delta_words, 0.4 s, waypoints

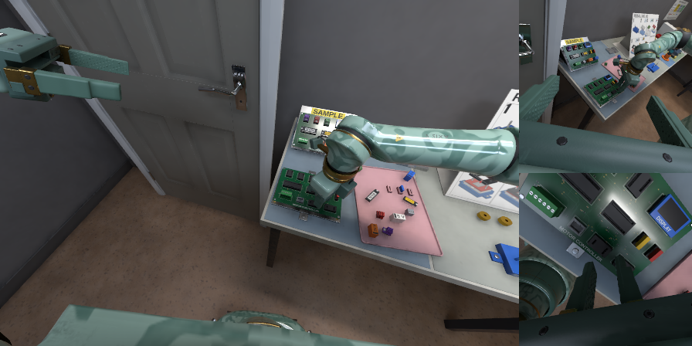R 167 450 260, 0 100 0, 79 0 61, 25. L -212 141 288, 88 37 30, 37 -16 -91, 110. Base. Camera 515, 0 79 61, 100 0 0

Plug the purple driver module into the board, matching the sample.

R right 112 down 1 near 43 cw 44 L right 0 tipaway 0 B500500500
